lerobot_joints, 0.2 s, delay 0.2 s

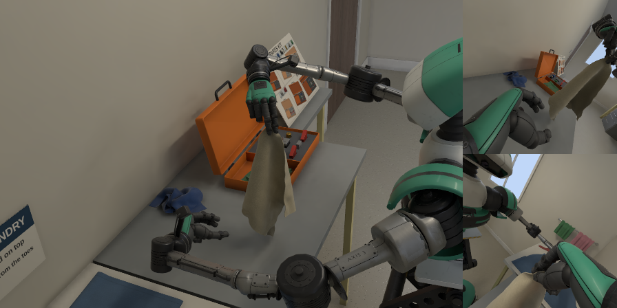R joints 100 25 -70 62 143 -94 -61, 481 -16 1180, -27 32 -91, -35 85 40, 0, tips 14 40 125, 24 48 125, 6 50 126, -10 43 56, -22 42 51. L joints 72 46 -64 55 142 -82 -17, 547 201 994, -56 -70 -44, -78 62 0, 42, tips 15 -18 125, 23 -75 126, 6 -75 125, -10 -40 66, -22 -39 60. Torso joints 259. Base. Camera 23 1115 1838, 39 -76 -51, -90 -42 -6
{"right_j1.pos": 99.7, "right_j2.pos": 25.2, "right_j3.pos": -70.3, "right_j4.pos": 62.4, "right_j5.pos": 143.2, "right_j6.pos": -93.5, "right_j7.pos": -61.1, "right_grip.pos": 0, "right_thumb_x.pos": 13.7, "right_thumb_y.pos": 40.5, "right_thumb_z.pos": 124.9, "right_index_x.pos": 23.7, "right_index_y.pos": 47.7, "right_index_z.pos": 124.9, "right_middle_x.pos": 5.7, "right_middle_y.pos": 49.9, "right_middle_z.pos": 125.9, "right_ring_x.pos": -10.2, "right_ring_y.pos": 43.4, "right_ring_z.pos": 55.8, "right_little_x.pos": -21.8, "right_little_y.pos": 41.8, "right_little_z.pos": 50.7, "left_j1.pos": 71.9, "left_j2.pos": 45.8, "left_j3.pos": -64.5, "left_j4.pos": 54.5, "left_j5.pos": 141.8, "left_j6.pos": -82.1, "left_j7.pos": -17.5, "left_grip.pos": 44, "left_thumb_x.pos": 15.3, "left_thumb_y.pos": -18.1, "left_thumb_z.pos": 124.6, "left_index_x.pos": 23.4, "left_index_y.pos": -75.0, "left_index_z.pos": 125.9, "left_middle_x.pos": 6.4, "left_middle_y.pos": -75.1, "left_middle_z.pos": 125.0, "left_ring_x.pos": -9.9, "left_ring_y.pos": -40.4, "left_ring_z.pos": 66.0, "left_little_x.pos": -21.7, "left_little_y.pos": -39.2, "left_little_z.pos": 60.0, "t1.pos": 258.6, "forward.pos": 0.0, "left.pos": 0.0, "turn_left.pos": 0.0}

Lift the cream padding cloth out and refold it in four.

{"right_j1.pos": 99.6, "right_j2.pos": 18.0, "right_j3.pos": -68.2, "right_j4.pos": 53.2, "right_j5.pos": 143.5, "right_j6.pos": -104.0, "right_j7.pos": -72.4, "right_grip.pos": 0, "right_thumb_x.pos": 16.6, "right_thumb_y.pos": 58.9, "right_thumb_z.pos": 117.9, "right_index_x.pos": 21.6, "right_index_y.pos": 42.0, "right_index_z.pos": 122.5, "right_middle_x.pos": 5.1, "right_middle_y.pos": 41.0, "right_middle_z.pos": 121.4, "right_ring_x.pos": -10.3, "right_ring_y.pos": 43.7, "right_ring_z.pos": 55.6, "right_little_x.pos": -21.1, "right_little_y.pos": 41.0, "right_little_z.pos": 51.4, "left_j1.pos": 74.4, "left_j2.pos": 38.3, "left_j3.pos": -65.2, "left_j4.pos": 42.6, "left_j5.pos": 140.9, "left_j6.pos": -90.7, "left_j7.pos": -21.6, "left_grip.pos": 43, "left_thumb_x.pos": 15.4, "left_thumb_y.pos": -18.2, "left_thumb_z.pos": 124.7, "left_index_x.pos": 23.4, "left_index_y.pos": -75.0, "left_index_z.pos": 125.9, "left_middle_x.pos": 6.4, "left_middle_y.pos": -75.1, "left_middle_z.pos": 124.9, "left_ring_x.pos": -9.9, "left_ring_y.pos": -40.4, "left_ring_z.pos": 66.1, "left_little_x.pos": -21.6, "left_little_y.pos": -39.3, "left_little_z.pos": 60.0, "t1.pos": 258.6, "forward.pos": 0.0, "left.pos": -0.1, "turn_left.pos": 0.0}
